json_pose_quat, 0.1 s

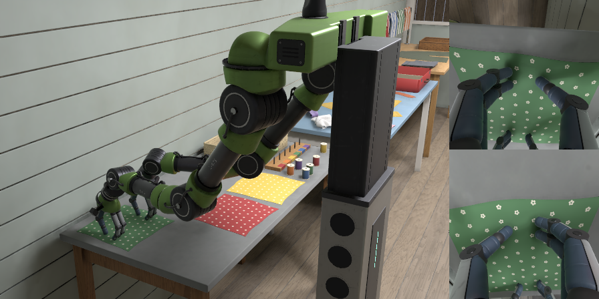R 694 -68 18, 1 0 -100, -100 2 -1, 35, tips 0 -27 146, 12 25 147, -12 24 146. L 699 101 18, 0 0 -100, 100 -3 0, 35, tips 0 27 146, 12 -26 147, -12 -24 146. Base. Camera -451 1225 897, 49 -80 -35, -85 -52 -1
{"right": {"position": [0.694, -0.068, 0.018], "rotation": [0.001, -0.698, 0.716, -0.003], "gripper": 0.035, "thumb": [0.000, -0.027, 0.146], "index": [0.012, 0.025, 0.147], "middle": [-0.012, 0.024, 0.146]}, "left": {"position": [0.699, 0.101, 0.018], "rotation": [0.002, 0.717, 0.697, 0.002], "gripper": 0.035, "thumb": [0.000, 0.027, 0.146], "index": [0.012, -0.026, 0.147], "middle": [-0.012, -0.024, 0.146]}, "base": [0.000, 0.000, 0.000]}

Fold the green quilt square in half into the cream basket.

{"right": {"position": [0.692, -0.068, 0.016], "rotation": [-0.001, -0.699, 0.715, 0.000], "gripper": 0.030, "thumb": [0.000, -0.027, 0.145], "index": [0.012, 0.020, 0.147], "middle": [-0.012, 0.020, 0.146]}, "left": {"position": [0.697, 0.101, 0.015], "rotation": [0.000, 0.717, 0.697, 0.000], "gripper": 0.028, "thumb": [0.000, 0.025, 0.145], "index": [0.012, -0.022, 0.147], "middle": [-0.012, -0.020, 0.146]}}
